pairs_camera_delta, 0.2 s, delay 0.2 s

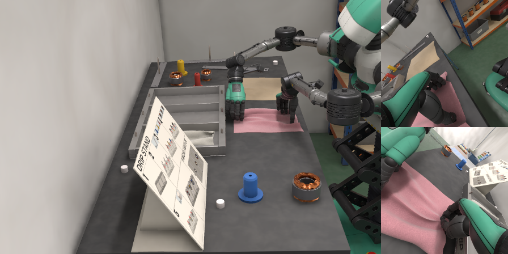R 201 -42 1840, 6 89 45, -6 46 -89, 0, tips 16 51 120, 19 61 126, 3 55 124, -12 52 122, -28 54 109. L 397 -44 1814, 7 88 47, -6 47 -88, 74, tips 15 -2 124, 21 -90 125, 3 -91 125, -13 -90 122, -28 -92 108. Base. Camera 845, -7 -88 -46

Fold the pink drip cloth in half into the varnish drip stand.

R: position x=-1 y=+6 z=+5 rotation rx=+0.4 ry=+0.2 rz=-0.1 thumb thumb_x=+3 thumb_y=+19 thumb_z=-11 index index_x=+0 index_y=-22 index_z=-9 middle middle_x=+1 middle_y=-7 middle_z=-3 ring ring_x=+0 ring_y=+0 ring_z=+0 little little_x=+0 little_y=+0 little_z=+0 | L: position x=-1 y=+5 z=+3 rotation rx=+0.1 ry=+0.0 rz=+0.0 grip=-56 thumb thumb_x=+3 thumb_y=-42 thumb_z=-7 index index_x=+0 index_y=+23 index_z=-2 middle middle_x=+1 middle_y=+14 middle_z=-1 ring ring_x=+0 ring_y=+8 ring_z=+0 little little_x=+0 little_y=+8 little_z=+1 | base forward=+0 left=+0 turn_left=+0.0
